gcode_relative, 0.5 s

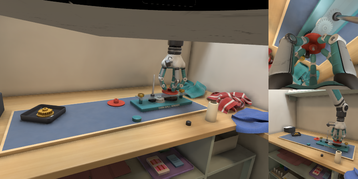R 723 -53 95, 0 0 -100, 99 11 0, 47, tips 0 -32 146, 30 -10 146, 19 26 146, -18 25 146, -30 -10 146. Camera -28 181 289, 96 -8 -27, -7 -100 5

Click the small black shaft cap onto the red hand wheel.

G91 G1 X-31.7 Y-4.3 Z45.1 A0.0 B0.0 C0.0 S67.5
M100 (thumb) 0.0 -5.7 0.0
M100 (index) 5.4 -1.1 0.1
M100 (middle) 3.9 4.5 0.0
M100 (ring) -3.9 4.6 0.0
M100 (little) -5.3 -1.2 0.0
